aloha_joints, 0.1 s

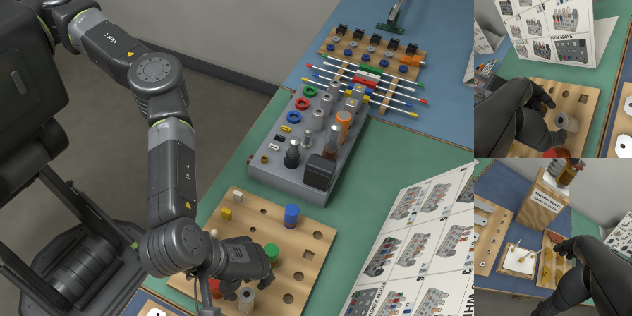R joints 113 75 -89 117 -104 85 -127, 444 -353 247, 0 0 -100, 98 -19 0, 96, tips 15 -12 123, 21 106 124, 4 106 125, -13 107 122, -28 104 102. L joints 91 -8 -97 43 58 -94 105, 620 4 82, 1 0 -100, -60 -80 0, 24, tips 15 -20 125, 15 -74 126, 6 -44 74, -10 -40 66, -21 -39 59. Torso joints 306. Base. Camera 773 -259 807, -35 54 -77, 84 54 -1
[1.587, -0.146, -1.692, 0.759, 1.020, -1.646, 1.840, 0.25, 0.015, -0.020, 0.125, 0.015, -0.074, 0.126, 0.006, -0.044, 0.074, -0.010, -0.040, 0.066, -0.021, -0.039, 0.059, 1.978, 1.302, -1.549, 2.037, -1.824, 1.476, -2.223, 1.00, 0.015, -0.012, 0.123, 0.021, 0.106, 0.124, 0.004, 0.106, 0.125, -0.013, 0.107, 0.122, -0.028, 0.104, 0.102, 0.306, 0.000, 0.000, 0.000]

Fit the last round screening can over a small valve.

[1.558, -0.153, -1.699, 0.745, 1.003, -1.626, 1.849, 0.25, 0.015, -0.020, 0.125, 0.015, -0.074, 0.126, 0.006, -0.044, 0.074, -0.010, -0.040, 0.065, -0.022, -0.039, 0.058, 1.978, 1.302, -1.549, 2.037, -1.824, 1.476, -2.223, 1.00, 0.015, -0.012, 0.123, 0.021, 0.106, 0.124, 0.004, 0.106, 0.125, -0.013, 0.107, 0.122, -0.028, 0.104, 0.102, 0.306, 0.000, 0.000, 0.000]
